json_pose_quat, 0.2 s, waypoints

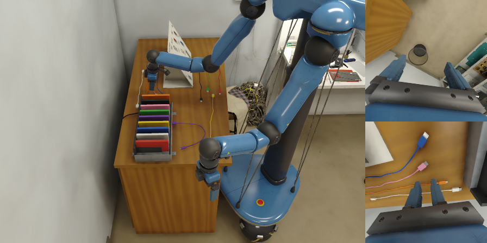R 490 -538 831, 6 -13 -99, 45 89 -9, 25. L 565 297 928, 0 0 -100, 0 100 0, 94. Base. Camera 923 887 1915, -30 -67 -68, -91 42 -1
{"right": {"position": [0.490, -0.538, 0.831], "rotation": [0.046, 0.227, 0.971, -0.058], "gripper": 0.025}, "left": {"position": [0.565, 0.297, 0.928], "rotation": [0.000, 0.000, 1.000, 0.000], "gripper": 0.094}, "base": [0.000, 0.000, 0.000]}

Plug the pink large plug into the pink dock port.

{"right": {"position": [0.493, -0.537, 0.832], "rotation": [0.040, 0.150, 0.987, -0.047]}}
